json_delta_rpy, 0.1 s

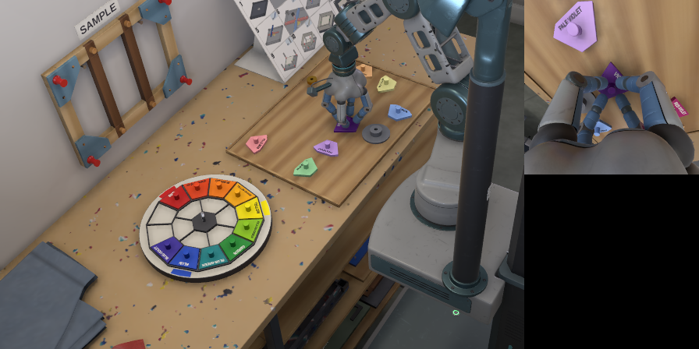R 449 -216 42, -1 0 -100, 30 -95 0, 26, tips 0 -22 157, 23 0 158, 0 23 158, -23 0 158. Base. Camera -376 1017 1388, 48 -50 -72, -80 -58 -13

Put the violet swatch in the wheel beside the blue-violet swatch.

{"arm": {"position": {"x": 0.6, "y": 0.0, "z": -2.1}, "grip": 0.13, "thumb": {"thumb_x": 0.0, "thumb_y": -5.4, "thumb_z": -0.9}, "index": {"index_x": 4.4, "index_y": 0.0, "index_z": -0.9}, "middle": {"middle_x": 0.0, "middle_y": 4.9, "middle_z": -0.9}, "ring": {"ring_x": -4.9, "ring_y": 0.0, "ring_z": -0.9}}}
